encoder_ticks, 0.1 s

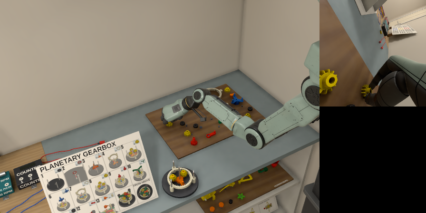R joints -20 26 70 34 -57 -92, 703 330 35, 55 7 -84, -5 100 5, 3, tips 19 39 149, 21 71 150, 8 53 84, -13 48 74. Torso joints 668. Base. Camera -620 694 1271, 75 -18 -64, -30 -95 -8
1818,2342,2846,2437,1394,1004,3,19,39,149,21,71,150,8,53,84,-13,48,74,668,0,0,2048

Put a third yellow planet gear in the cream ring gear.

1818,2343,2843,2437,1395,1003,0,20,43,148,22,66,149,8,53,82,-13,49,72,668,0,0,2048
